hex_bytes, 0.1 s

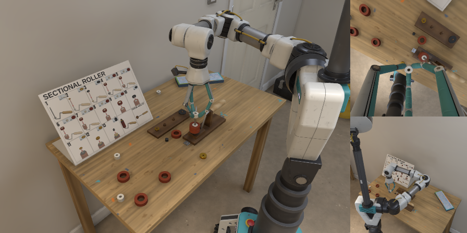R 81 591 817, 0 100 -1, 68 1 74, 18, tips 0 -14 198, 12 8 199, -14 8 199. Base. Camera 1555, 0 59 80, 100 -1 0

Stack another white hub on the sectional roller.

85E88C791800800800E61800800800800800800800800800800800800
